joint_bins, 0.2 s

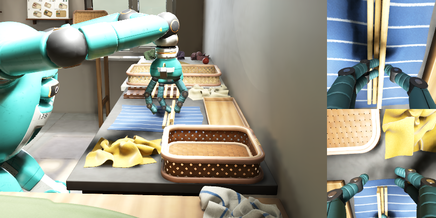R joints 121 69 -74 89 101 -96 -131, 572 -222 96, 0 0 -100, -100 1 0, 49, tips 0 -34 146, 12 33 147, -12 33 147. L joints 135 35 -97 74 -73 76 64, 588 -17 38, 9 0 -100, 100 -1 9, 7, tips 0 13 145, 12 -12 147, -12 -12 147. Torso joints 328. Base. Camera 609 -1269 391, -4 96 -27, 100 4 0

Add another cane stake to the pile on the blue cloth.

128 128 128 128 128 128 128 101 128 128 128 128 128 128 128 128 128 127 127 128 128 127 127 128 0 128 128 128 128 128 128 128 128 128 128 128 128 128
